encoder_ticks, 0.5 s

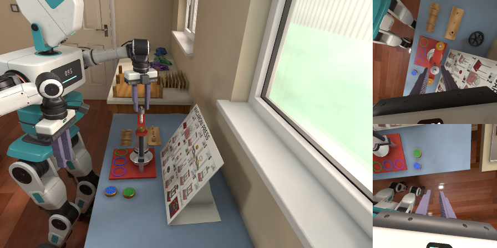R joints 105 79 -85 123 -76 106 41, 340 -350 268, 0 0 -100, 8 -100 0, 29. L joints 104 10 -81 76 -79 104 -157, 472 9 319, 1 -1 -100, 72 69 0, 40. Torso joints 374. Base. Camera 798 -891 786, -11 86 -49, 98 18 9
3247,2948,1086,3442,1182,3249,2511,29,3234,2158,1131,2914,1149,3234,260,40,374,0,0,2048

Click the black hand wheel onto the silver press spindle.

3246,2947,1085,3442,1182,3249,2511,29,3289,2239,1077,2884,1181,3210,295,43,375,0,0,2048
